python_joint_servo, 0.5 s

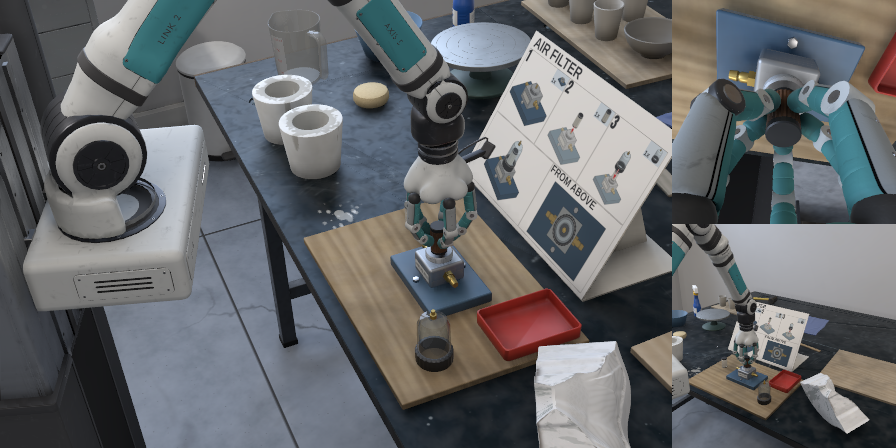R joints -19 36 113 0 31 132, 515 161 915, -1 0 -100, -38 -92 0, 21, tips 0 -18 146, 17 -5 146, 10 15 146, -12 15 146, -18 -6 146. Torso joints 763. Camera 385 -1021 1825, -2 80 -59, 100 -3 -8
arm.servo_j([-0.337, 0.627, 1.970, 0.005, 0.547, 2.297])
arm.gripper.move(0.021)
arm.move_thumb(0.000, -0.018, 0.146)
arm.move_index(0.017, -0.005, 0.146)
arm.move_middle(0.010, 0.015, 0.146)
arm.move_ring(-0.012, 0.015, 0.146)
arm.move_little(-0.018, -0.006, 0.146)
torso.move(0.763)

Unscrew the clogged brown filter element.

arm.servo_j([-0.339, 0.623, 1.971, -0.006, 0.547, 1.248])
arm.gripper.move(0.007)
arm.move_thumb(0.000, -0.007, 0.140)
arm.move_index(0.002, -0.001, 0.137)
arm.move_middle(0.001, 0.001, 0.136)
arm.move_ring(-0.001, 0.001, 0.136)
arm.move_little(-0.002, 0.002, 0.136)
